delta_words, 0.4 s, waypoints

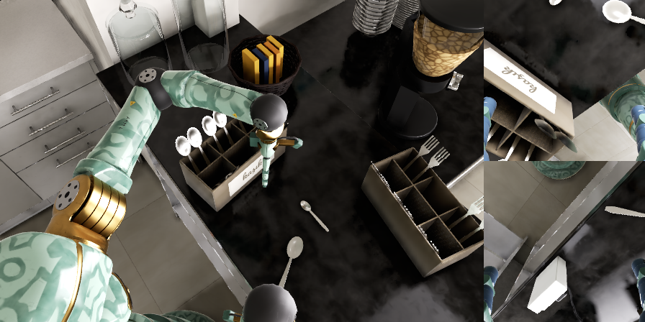R 10 689 104, 0 100 0, 16 0 99, 83, tips 0 -49 96, 0 49 97. L 22 727 453, 0 100 0, -16 0 -99, 83, tips 0 50 96, 0 -49 97. Camera 956, -4 84 53, 100 5 0

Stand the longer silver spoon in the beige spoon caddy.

L right 2 down 6 near 3 ccw 3 close 15t500489498i500512497
